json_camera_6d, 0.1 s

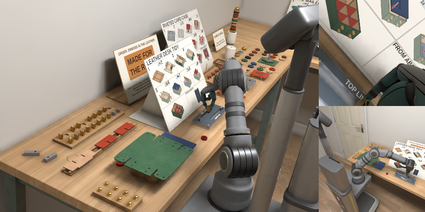R 211 0 1894, 8 90 43, -86 -16 49, 3, tips 13 27 104, 13 49 106, 5 38 53. Base. Camera 887, 12 -88 -46
{"arm": {"position": [0.211, 0.000, 1.894], "rotation": [-0.507, 0.408, -0.759, -0.858, -0.158, 0.488], "gripper": 0.003, "thumb": [0.013, 0.027, 0.104], "index": [0.013, 0.049, 0.106], "middle": [0.005, 0.038, 0.053]}, "base": [0.000, 0.000, 0.000]}

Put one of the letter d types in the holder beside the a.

{"arm": {"position": [0.208, 0.004, 1.898], "rotation": [-0.507, 0.408, -0.759, -0.858, -0.159, 0.488], "gripper": 0.000, "thumb": [0.014, 0.038, 0.101], "index": [0.015, 0.038, 0.102], "middle": [0.005, 0.038, 0.053]}, "base": [0.000, 0.000, 0.000]}
